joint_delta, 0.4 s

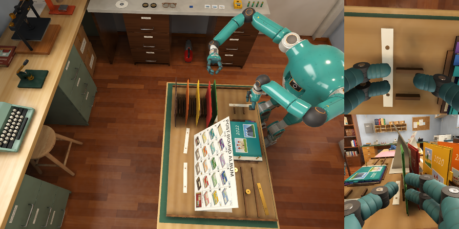R joints 98 93 -92 91 -148 -53 -35, 592 -251 940, 40 92 0, 92 -40 -1, 8, tips 0 -13 145, 12 12 147, -12 12 147. L joints 136 46 -93 102 -71 78 149, 460 11 870, -2 1 -100, 39 92 0, 25, tips 0 22 130, 12 -20 131, -12 -21 130. Torso joints 347. Base. Camera 1150 496 2002, -16 -45 -88, -94 34 0

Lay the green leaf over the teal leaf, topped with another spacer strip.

R500500500500500500500501t500500500i500500500m500500500 L481455490499467466540499t500500500i500500500m500500500 B500500500
